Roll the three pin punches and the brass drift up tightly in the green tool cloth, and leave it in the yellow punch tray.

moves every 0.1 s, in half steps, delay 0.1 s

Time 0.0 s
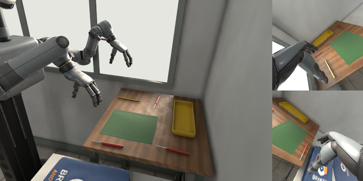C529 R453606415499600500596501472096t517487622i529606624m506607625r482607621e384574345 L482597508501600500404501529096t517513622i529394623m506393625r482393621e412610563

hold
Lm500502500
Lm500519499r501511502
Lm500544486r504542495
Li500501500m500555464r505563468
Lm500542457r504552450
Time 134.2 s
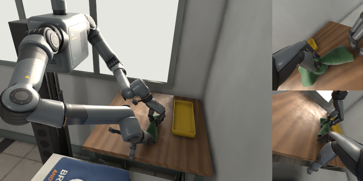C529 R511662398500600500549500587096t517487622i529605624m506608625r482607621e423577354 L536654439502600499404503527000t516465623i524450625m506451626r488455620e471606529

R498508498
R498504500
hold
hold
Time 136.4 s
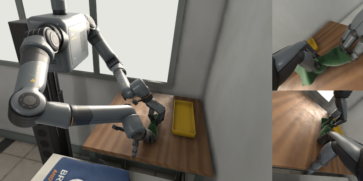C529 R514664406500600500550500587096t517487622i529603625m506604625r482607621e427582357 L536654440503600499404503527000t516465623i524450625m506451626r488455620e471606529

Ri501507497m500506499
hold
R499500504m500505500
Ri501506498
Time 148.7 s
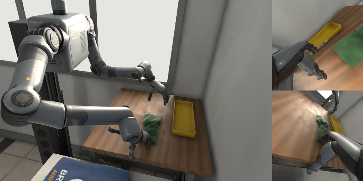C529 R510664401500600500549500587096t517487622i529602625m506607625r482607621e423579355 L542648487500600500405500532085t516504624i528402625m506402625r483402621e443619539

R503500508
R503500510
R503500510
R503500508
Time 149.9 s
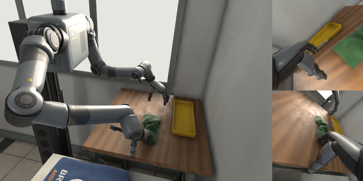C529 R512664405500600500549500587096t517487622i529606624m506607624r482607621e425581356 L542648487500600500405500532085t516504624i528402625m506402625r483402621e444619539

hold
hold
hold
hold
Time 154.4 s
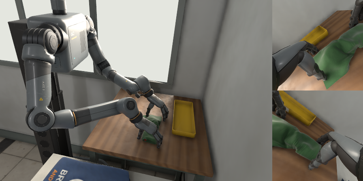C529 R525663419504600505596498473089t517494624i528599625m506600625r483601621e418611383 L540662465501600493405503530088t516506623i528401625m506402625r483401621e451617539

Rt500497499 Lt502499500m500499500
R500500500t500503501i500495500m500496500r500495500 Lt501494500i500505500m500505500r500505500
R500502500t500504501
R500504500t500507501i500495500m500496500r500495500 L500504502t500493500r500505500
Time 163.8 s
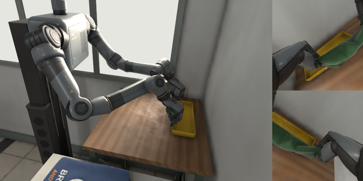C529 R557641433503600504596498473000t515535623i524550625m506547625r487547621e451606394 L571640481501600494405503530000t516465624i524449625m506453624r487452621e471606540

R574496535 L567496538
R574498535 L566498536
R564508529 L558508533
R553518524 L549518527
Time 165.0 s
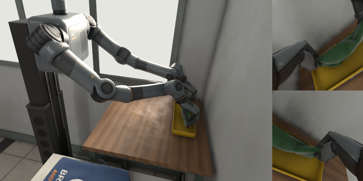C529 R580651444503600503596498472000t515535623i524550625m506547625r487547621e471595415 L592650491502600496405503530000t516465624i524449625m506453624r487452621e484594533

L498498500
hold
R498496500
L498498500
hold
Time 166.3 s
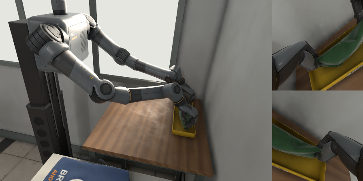C529 R578656444503600503596497473000t515535623i524550625m506547625r487547621e470597415 L590654492502600495405503531000t516465624i524449625m506453624r487452621e483595533

R479514503498500498500 L479514505500500498500
R479512503 L479512505501500496500
R481510503500500498500e486512486 L481512505
R483508504501500496500e486510486 L483510506498500498500
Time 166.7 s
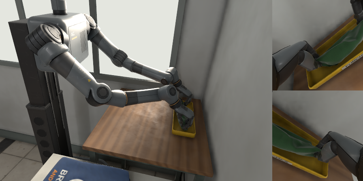C529 R574659444505600502596495473000t515535623i524550625m506547625r487547621e467600414 L586657492504600495405505531000t516465624i524449625m506453624r487452621e479599535

R488508502e489508492 L487506504
R492508501
hold
L500502500
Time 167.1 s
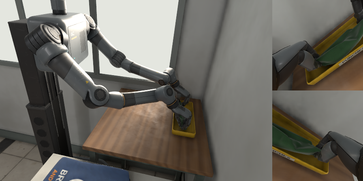C529 R572659445507600502596493473000t515535623i524550625m506547625r487547621e464602412 L584658493505600494405506530000t516465624i524449625m506453624r487452621e476602537

hold
hold
hold
hold
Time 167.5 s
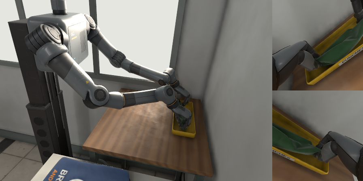C529 R572659445507600502596494473000t515535623i524550625m506547625r487547621e464602412 L584658493505600495405506530000t516465624i524449625m506453624r487452621e476602537

hold
hold
hold
hold
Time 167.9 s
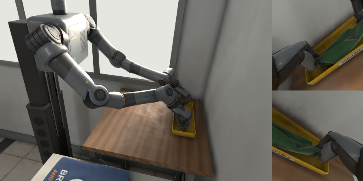C529 R572659445507600502596494473000t515535623i524550625m506547625r487547621e464602412 L584658493505600495405506530000t516465624i524449625m506453624r487452621e476602537

hold
hold
hold
hold
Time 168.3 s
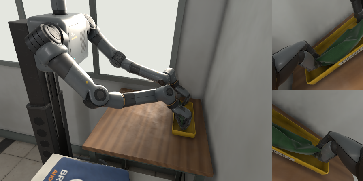C529 R572659445507600502596494473000t515535623i524550625m506547625r487547621e464602412 L584658493505600495405506530000t516465624i524449625m506453624r487452621e476602537

hold
hold
Le497506492
Le493510479
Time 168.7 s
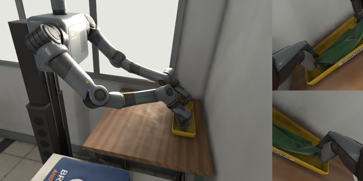C529 R572659445507600502596494473000t515535623i524550625m506547625r487547621e464602411 L584658493505600495405506531000t516465624i524449625m506453624r487452621e476602537

hold
hold
hold
R498504500t505524491i499484493m500493496r500501500 Lt504473489
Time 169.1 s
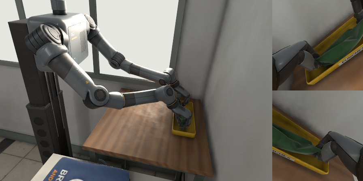C529 R572659445507600502596494473000t515535623i524550625m506547625r487547621e464602411 L584658493505600495405506530000t516465624i524449625m506453624r487452621e475603535

R498502500t503514495i500494497m500502498r499508501 Lt502483494i499507497m500498499r499493501
R500500500t502497500i501511501m500516500r499516502 L500498500t501502498i501488501m500487500r498481502
R500500500t502486501i502520501m500521502r498523500 L500496500t500514500i502480500m500477501r498479501
R500498500t502482501i502521499m500517500 Lt501517500i502480499m500480500r498480500
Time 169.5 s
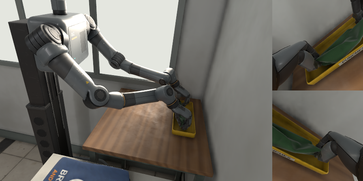C529 R572659445507600502596494473004t516535622i524555625m506556624r486558623e464602411 L584658493505600495405506530003t517464623i524444626m506445624r486441623e475603535

R500496500t500486501m500513500 L500496500t500514501i501486499m500487500r499491498
R500496500t500495500r500505499 Lt500505500m500494500r500496498
R500496500i500502500 L500496500i500499500r500499499
R500496500
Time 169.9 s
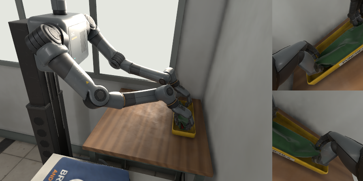C529 R572659445507600502596494473037t517520623i526573624m506573625r485573621e464602411 L584658493505600495405506530036t517480624i526426625m506428625r485428621e475603535

R500496500 L500494500
R500488500 L500486500
R498478498 L500478502
R495472491 L499470504
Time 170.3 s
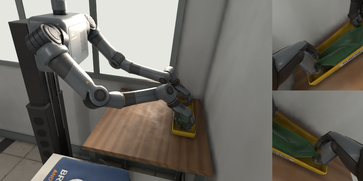C529 R572657445507600502596494473037t517520623i526573625m506573625r485574621e464602411 L584655493505600495405506531036t517480623i526427625m506427625r485427621e475603535

R492468485 L495464503
R486466474 L488456502
R481466465 L484452500
R477466460 L486458500
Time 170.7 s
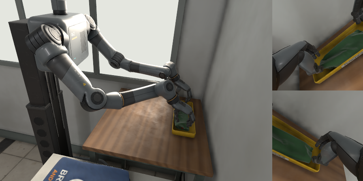C529 R570650440507600502596494472037t517520623i526573625m506573625r485574621e462602407 L583647494505600495405506531036t517480623i526427625m506427625r485427621e474604538

R479470463 L488470500
R484476471 L494486501
R489484480 L498498500
R495492491
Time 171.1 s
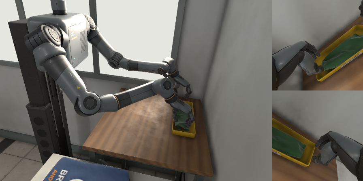C529 R566644433507600502596494473037t517520623i526573625m506573625r485574621e458604400 L581641494505600495405506531036t517480623i526427625m506427625r485427621e473604540

hold
R500500500 L500500500
hold
hold
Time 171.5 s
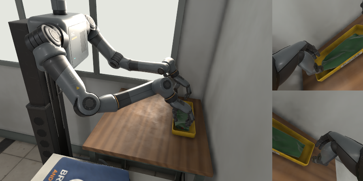C529 R566643432507600502596494472037t517520623i526573625m506573625r485574621e457604399 L581642494505600495405506531036t517480623i526427625m506427625r485427621e473604540

hold
hold
R502502500 L502500500
hold
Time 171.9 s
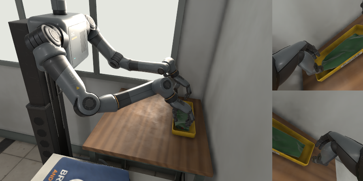C529 R566643432507600502596494472037t517520623i526573625m506573625r485574621e457604399 L581642494505600495405506531036t517480623i526427625m506427625r485427621e473604540

hold
hold
R489502480498500502500e491498480
R476506454497500504500
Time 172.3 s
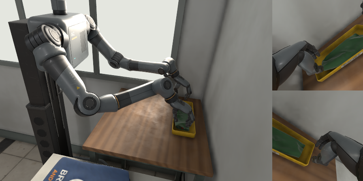C529 R566643432507600502596494473037t517520623i526573625m506573625r485574621e458604399 L581642494505600495405506531036t517480623i526427625m506427625r485427621e473604540

R466510428499500506500
R460510413499500506500
R460510415499500506500
R464510426499500506500
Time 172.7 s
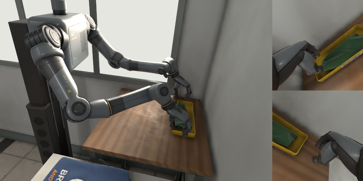C529 R558646416503600500596498472037t517520623i526573625m506573625r485574621e451604390 L581642494505600495405506531036t517480623i526427625m506427625r485427621e473604540

R475506446
R485504465497500504500
R492502485
hold
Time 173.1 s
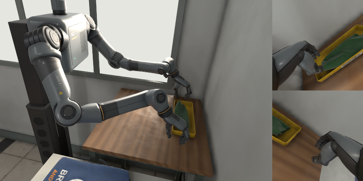C529 R553647405500600500596500473037t517520623i526573625m506573625r485574621e444604383 L581642494505600495405506531036t517480623i526427625m506427625r485427621e473604540

R500500500
hold
L498500498t500502500i500497500m500497500r500497500
L498502488500498500500t500508500i501492500m500492500r499492500
L495504477t500513500i501487500m500487500r499487500
L496502471500498500500t500517500i502484500m500484500r499485500
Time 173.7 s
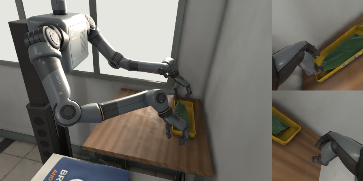C529 R553647405500600499596500473037t517520623i526573625m506573625r485574621e444604383 L581642493505600495405506530041t517482624i526424625m506424625r485424621e473604539

L496502469502496502500t500518500i502483500m500482500r498483500
L494502469t501515500i501485500m500482499r499485500
L496502469500498500500t500515498i501488499m500484499r499487500
L496502469500498500500t500510498e507494495
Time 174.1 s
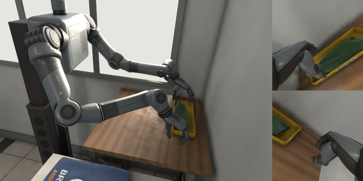C529 R553647405500600499596500473037t517520623i526573625m506573625r485574621e444604383 L580643487504600495404505528083t517503624i528403625m506403625r483404621e474604535

L494502469i501494498m500495500r499494500e508492497
L494504471500496502500i500496499r500496500e505494491
L494504469e509494491
L496502469500498500500e512490498
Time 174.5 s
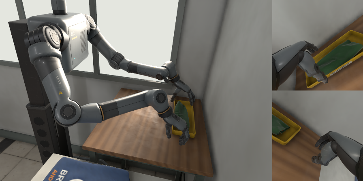C529 R553647405500600499596500473037t517520623i526573625m506573625r485574621e444604383 L579643480503600495404504526096t517512622i529394623m506393624r482394621e475603533

L496502471502498500500e511490494
L494502471e511490492
L494504469500498502500e513490494
L496506471500496502500e511490492
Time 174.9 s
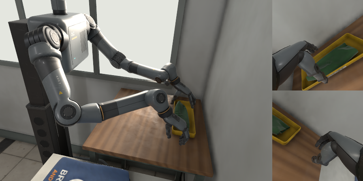C529 R553647405500600499596500473037t517520623i526573625m506573625r485574621e444604383 L578644473503600496403503525096t517513622i529393623m506393624r482393621e478601532

L496508471e509490491
L495512475500498500500e507490493
L497516481e507492493
L496522487e505496495
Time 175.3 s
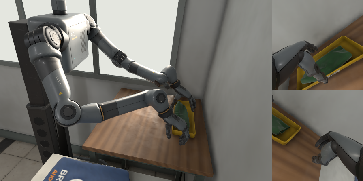C529 R553647405500600499596500473037t517520623i526573625m506573625r485574621e444604383 L577646467502600497403502523096t517513622i529394623m506393624r482393621e480599530

L497524492e505496497
L501522496e506494499
L500520498e506496501
hold
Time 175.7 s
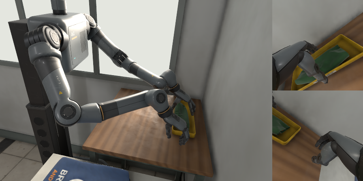C529 R553647405500600499596500473037t517520623i526573625m506573625r485574621e444604383 L576651465502600497403502522096t517513622i529394623m506393624r482393621e481597529

L500504502
hold
hold
hold
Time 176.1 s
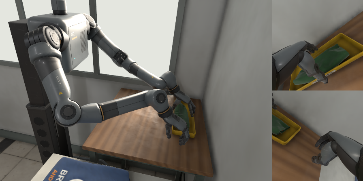C529 R553647405500600499596500473037t517520623i526573625m506573625r485574621e444604383 L576653465502600496403503522096t517513622i529394623m506393624r482393621e481597529

hold
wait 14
L498510500
L496520499500498502500
L496524501
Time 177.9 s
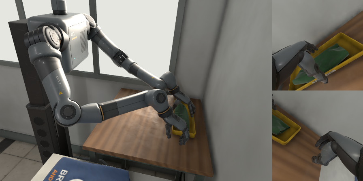C529 R553647405500600499596500473037t517520623i526573625m506573625r485574621e444604383 L576654465501600497403502522096t517513622i529394623m506393624r482393621e481597529

L498522500500500500500
L498522502
L498518500
hold
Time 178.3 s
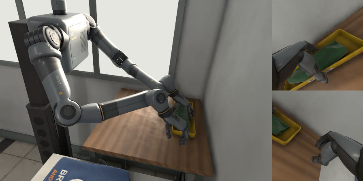C529 R553647405500600499596500473037t517520623i526573625m506573625r485574621e444604383 L576659465501600497402502522096t517513622i529394623m506393624r482393621e480598527

hold
L500500500
hold
hold
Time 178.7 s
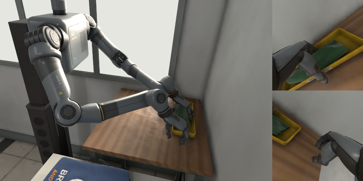C529 R553647405500600499596500473037t517520623i526573625m506573625r485574621e444604383 L576660465501600496402502522096t517513622i529394623m506393624r482393621e480598527

Lt500491502i499507501m500503500r500502500
L502500502t500486502i499512501m500508500r501508500
L502500502500502500500t500484501i499515501m500512500r501511500
Lt500494500i499507500m500513500r501511500
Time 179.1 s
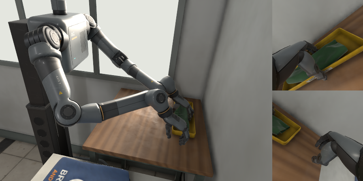C529 R553647405500600499596500473037t517520623i526573625m506573625r485574621e444604383 L576660465501600496403502522084t517502624i528404624m506400624r483401621e480598527

Lt500502500i499507500m500511500r501510500
L500498500m500505500r500504500
L498498500t500494500i500503500m500499500r500506500
L496500501t500488501i500503501m500499500
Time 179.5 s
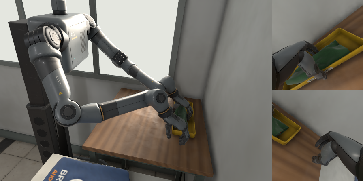C529 R553647405500600499596500473037t517520623i526573625m506573625r485574621e444604383 L576660465501600496403502523078t517504623i528409624m506409624r483409621e480598527

L494500501t500483500i500506501m500501500
L494498501t500483500i499508501m500503500r500502500
L496498501t501485500m500503500r500502500
L498500502t500502500i500500499r500499500
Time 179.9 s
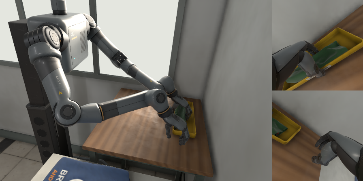C529 R553647405500600499596500473037t517520623i526573625m506573625r485574621e444604383 L574660465501600496403502523066t516493624i527412625m506410624r484412621e480599528

Li500499500r500498500
Lt500504500
L498498500
Lt500501500
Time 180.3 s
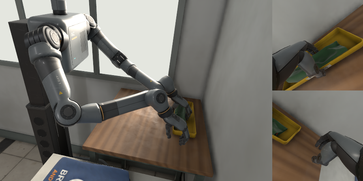C529 R553647405500600499596500473037t517520623i526573625m506573625r485574621e444604383 L574660465501600496403502523069t516496624i527411625m506411624r484411621e479599529

Lt500499500
hold
hold
Le491508491
Le483514479
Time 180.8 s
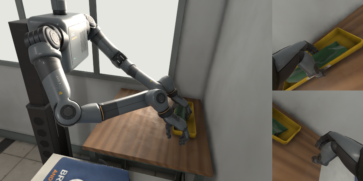C529 R553647405500600499596500473037t517520623i526573625m506573625r485574621e444604383 L574660465501600496403502523068t517496624i527410625m506411624r484410621e479599529

Le480516473
Li500501500e478514471
hold
hold
